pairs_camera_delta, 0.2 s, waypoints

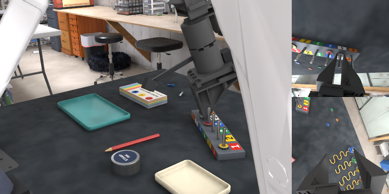R 327 4 347, 23 57 79, 83 -54 15, 75. L 125 33 701, 37 85 36, -11 -35 93, 17. Camera 313, -4 -93 -35

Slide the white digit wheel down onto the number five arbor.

L: position x=+0 y=+1 z=+1 grip=-5
